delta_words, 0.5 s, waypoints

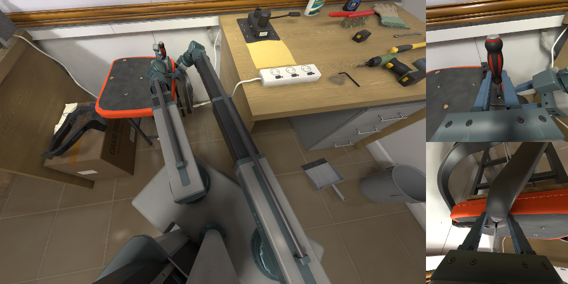R -233 619 786, -63 74 21, -27 4 -96, 47. L -269 519 791, -6 32 94, 100 0 6, 20. Camera 1211, 0 89 45, 100 0 0

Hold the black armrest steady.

R right 1 away 2 cw 1 close 9 L right 1 away 1 ccw 9 close 20
